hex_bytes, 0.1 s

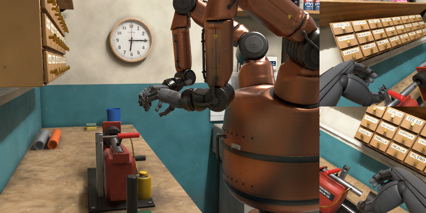R -36 162 1276, -28 79 -54, -87 -45 -21, 44, tips 13 11 104, 17 67 105, 3 67 106, -11 68 102. L -12 142 1031, -49 64 59, 80 60 2, 32, tips 13 -17 104, 18 -62 105, 3 -62 105, -11 -62 102. Camera 1301, 0 13 99, 100 0 0

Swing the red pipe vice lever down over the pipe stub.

8008008008008008007578008008008008008008008008008008008008038047EA7EF8047ED9B6800800800800800800800800800800800800
